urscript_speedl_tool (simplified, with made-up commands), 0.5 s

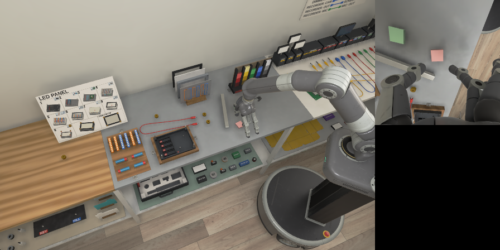R 315 1252 854, -3 100 -1, 42 1 -91, 56, tips 0 -41 176, 30 124 157, 0 38 178, -30 124 157. Base. Camera 1334, 0 84 54, 100 0 0

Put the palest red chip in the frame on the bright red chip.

speedl(in_tool([-0.002, 0.000, 0.025, -0.03, 0.05, 0.10]), a=5)
rq_move(161)
set_thumb([0.000, 0.000, 0.000])
set_index([0.000, 0.000, 0.000])
set_middle([0.000, 0.000, 0.000])
set_ring([0.000, 0.000, 0.000])
set_base([0.000, 0.000, 0.000])
